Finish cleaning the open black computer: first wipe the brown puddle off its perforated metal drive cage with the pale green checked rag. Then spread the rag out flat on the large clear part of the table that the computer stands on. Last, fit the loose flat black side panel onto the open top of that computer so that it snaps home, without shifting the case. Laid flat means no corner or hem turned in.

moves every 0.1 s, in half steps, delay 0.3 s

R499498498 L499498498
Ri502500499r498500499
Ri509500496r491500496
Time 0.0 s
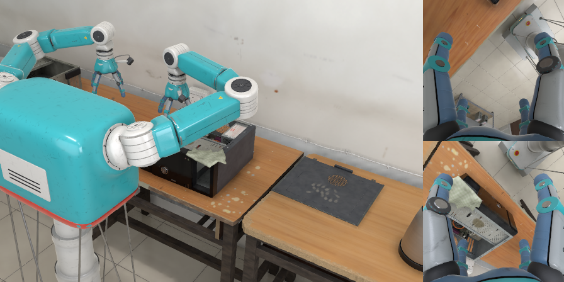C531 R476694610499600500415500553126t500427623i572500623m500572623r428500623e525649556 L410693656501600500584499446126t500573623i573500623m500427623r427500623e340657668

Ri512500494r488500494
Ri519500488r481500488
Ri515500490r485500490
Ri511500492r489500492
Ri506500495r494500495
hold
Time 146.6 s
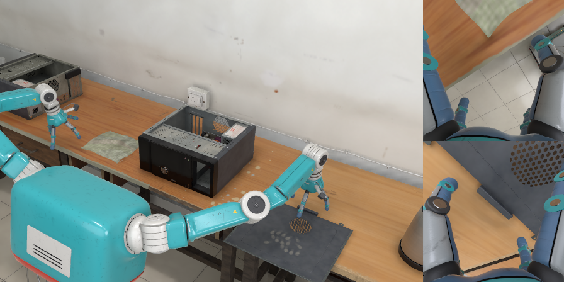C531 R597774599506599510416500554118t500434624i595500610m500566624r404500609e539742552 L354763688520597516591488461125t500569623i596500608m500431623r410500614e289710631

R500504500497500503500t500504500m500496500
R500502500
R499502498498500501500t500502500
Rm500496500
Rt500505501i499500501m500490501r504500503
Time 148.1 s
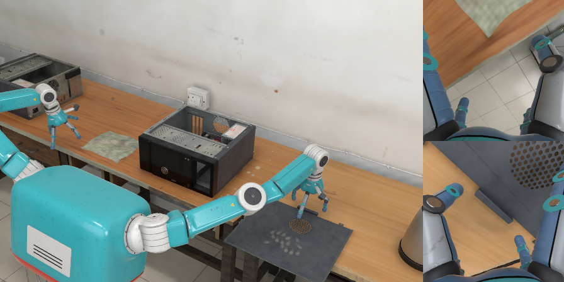C531 R597776599504600506416500554104t500442623i594500610m500559624r404500609e537740557 L354763688520597516591488461125t500569623i596500608m500431623r410500614e289710631

R499518502i503500497
R496510501498502501500t500499500i503500497
Re498500507
Ri503500497e496494507
Re494492510
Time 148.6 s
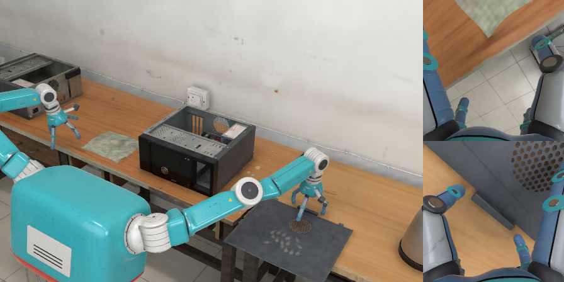C531 R597781600502600504416500554100t500443623i594500610m500557623r404500609e534739562 L354763688520597516591488461125t500569623i596500608m500431623r410500614e289710631

Re494492510
Re494492510
Re494492510
hold
R499498498
R499500498
R499502498
R500502500
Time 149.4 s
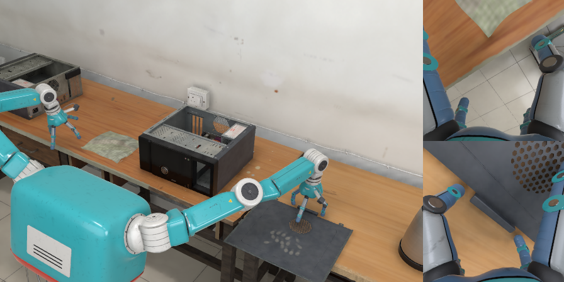C531 R597782600502600503416500554100t500443623i594500610m500557623r404500609e534739562 L354763688520597516591488461125t500569623i596500608m500431623r410500614e289710631

R500502500
R498502501
R499504498
R499496498
R500496500
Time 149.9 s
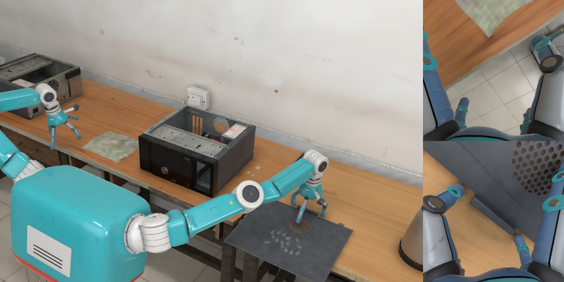C531 R597783600502600503416500554100t500443623i594500610m500557623r404500609e535741560 L354763688520597516591488461125t500569623i596500608m500431623r410500614e289710631

hold
hold
hold
hold
R499496496
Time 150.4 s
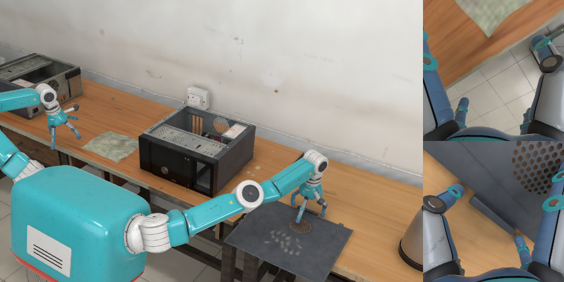C531 R597783600502600503416500554101t500443623i594500610m500557623r404500609e535741561 L354763688520597516591488461125t500569623i596500608m500431623r410500614e289710631

hold
R498498494500498500500
R495496495
R496498495
R498498494
R497496497498500501500
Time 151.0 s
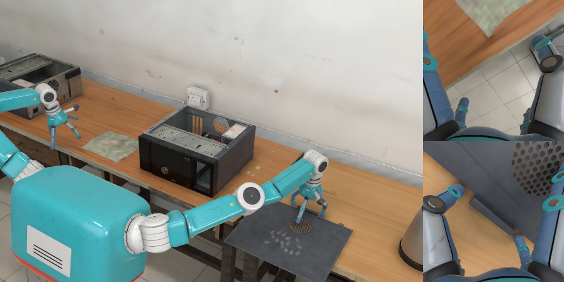C531 R597783599502600503416500554101t500443623i594500610m500557623r404500609e537743558 L354763688520597516591488461125t500569623i596500608m500431623r410500614e289710631

Rm500499500
hold
hold
hold
R500496500t500504500i502500498m500495500
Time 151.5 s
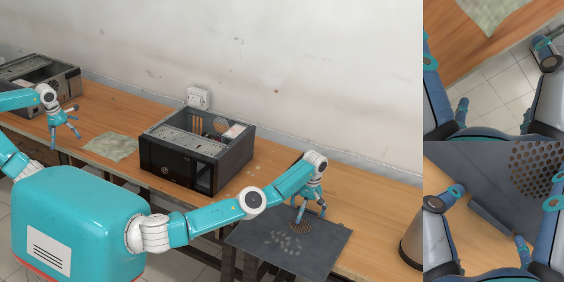C531 R597783599502600502416500554100t500443623i594500610m500557623r404500609e537744557 L354763688520597516591488461125t500569623i596500608m500431623r410500614e289710631

Rt500512500m500487500
Rm500487500
Rm500487500
Rt500504500m500488500
Rt500499500i502500498m500490499
Rt500517497i500500499m500469491r502500502
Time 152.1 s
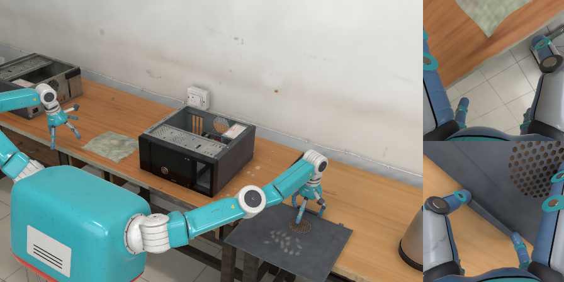C531 R597783599502600502416500554078t500454623i594500611m500545623r404500609e537743558 L354763688520597516591488461125t500569623i596500608m500431623r410500614e289710631

R501498498t500533490i498500502m500453477r505500504
Rt500537487i496500503m500451473r507500505
Rt500540485i496500503m500448470r506500504
Rt500540484i496500503m500447469r505500504
Ri495500503r506500504
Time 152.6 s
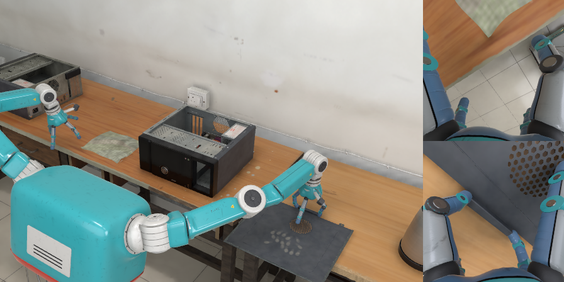C531 R597783599502600502416500554073t500455623i590500614m500541623r409500613e537743558 L354763688520597516591488461125t500569623i596500608m500431623r410500614e289710631

hold
Rt500539485i497500502r505500503
Ri496500503r506500503
hold
Ri498500501r505500502
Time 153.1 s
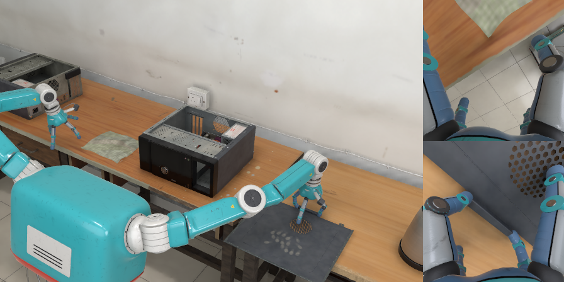C531 R597783599502600502416500554073t500455623i584500618m500541623r417500618e537743558 L354763688520597516591488461125t500569623i596500608m500431623r410500614e289710631

Ri502500499r504500502
R498490499502500499500
R498484499503500497500
R497476497503500497500
R496470495505500496500
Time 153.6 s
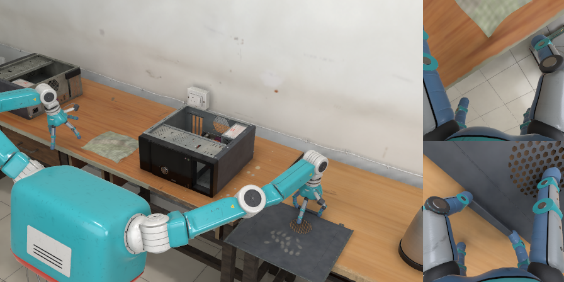C531 R597782599502600503416500554073t500455623i582500619m500541623r423500621e537743557 L354763688520597516591488461125t500569623i596500608m500431623r410500614e289710631

R496462493507500496500
R493456489507500496500
R492450488507500496500
R489446484509500495500
R489444482509500493500
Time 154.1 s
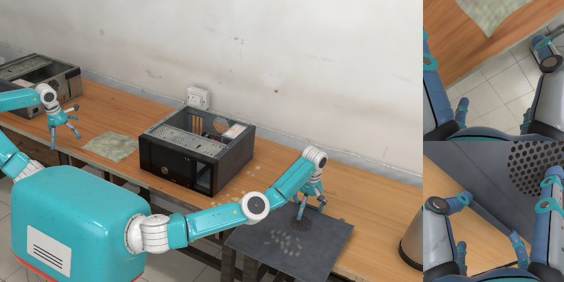C531 R596774598505600508416500554073t500455623i584500618m500541623r424500622e540745550 L354763688520597516591488461125t500569623i596500608m500431623r410500614e289710631

R486446481509500493500
R489454484507500496500
R492466488505500496500
R494480493e502492483
hold
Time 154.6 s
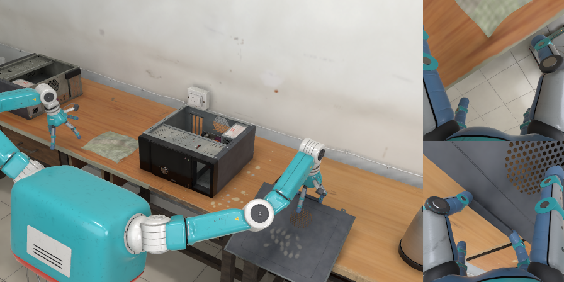C531 R594761593510598516416500554073t500455623i584500618m500541623r424500622e542744541 L354763688520597516591488461125t500569623i596500608m500431623r410500614e289710631

hold
R500496500
hold
R498492499
R493482491503500497500
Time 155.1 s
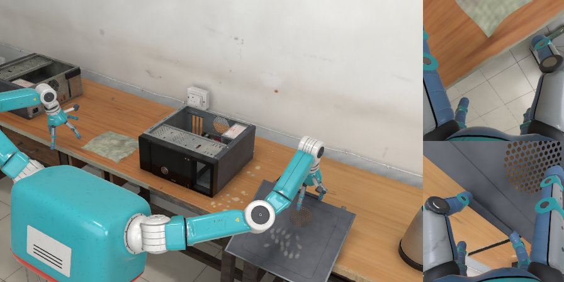C531 R593759593511598517416500554073t500455623i584500618m500541623r424500622e542743539 L354763688520597516591488461125t500569623i596500608m500431623r410500614e289710631

R489470482505498496500e502490462
R481456470509498493500e504480441
R475446461511500493500e503474429
R471446456511500493500e495472422
R471448454512500492500
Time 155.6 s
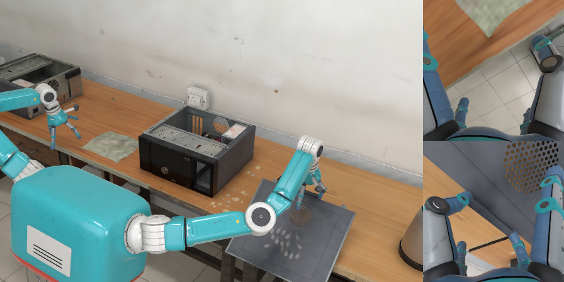C531 R591754589514597521416500554073t500455623i584500618m500541623r424500622e543740531 L354763688520597516591488461125t500569623i596500608m500431623r410500614e289710631

R470452450512498492500
R469452448512498492500
R467458447511500493500
R467464447511500493500
R468470451511500493500
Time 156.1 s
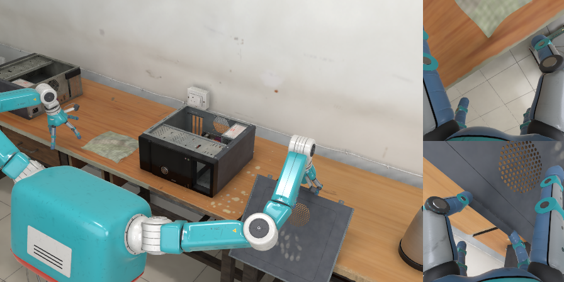C531 R583741577521592532416500554073t500455623i584500618m500541623r424500622e541735510 L354763688520597516591488461125t500569623i596500608m500431623r410500614e289710631

R467474455511498493500e419400408
R469478457509498493500e409398426
R473480454509500495500e418428444
R476486459508500498500
R477488463506502498500
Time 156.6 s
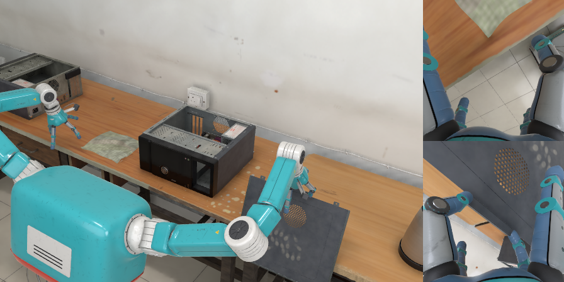C531 R575735564527587541415501553073t500455623i584500618m500541623r424500622e523715486 L354763688520597516591488461125t500569623i596500608m500431623r410500614e289710631

R478490465503500497500
R479492468501500498500
R484494473502500499500
R489492482
R493492489
